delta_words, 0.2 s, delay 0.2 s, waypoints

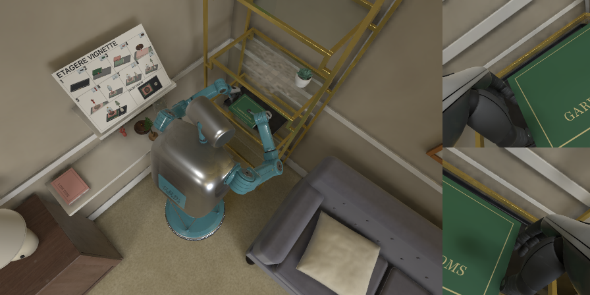R 331 1337 861, -12 98 13, 77 1 64, 47, tips 14 16 124, 21 78 125, 4 78 125. L 169 1334 1016, 14 98 -12, -69 1 -72, 29, tips 14 -16 124, 15 -78 125, 6 -44 75. Base. Camera 2169, 5 89 44, 100 -5 0

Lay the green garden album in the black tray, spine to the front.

R left 15 down 14 away 43 tipaway 1 open 1t516500500i503499500m500500500 L right 7 down 15 away 24 cw 1 tipright 1 close 15t513497499i504504500m500500500 B500500500
